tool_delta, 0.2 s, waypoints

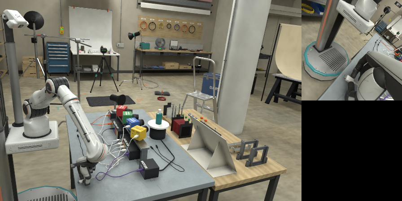R -305 837 1040, 0 100 0, -57 0 82, 2, tips 24 49 154, 26 83 156, 9 61 96, -14 57 86, -30 57 77. Base. Camera 836, 2 31 95, 100 -8 0

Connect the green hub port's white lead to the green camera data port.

R499501478500500500498t501511495i502489495m500501497r500501497l500501497
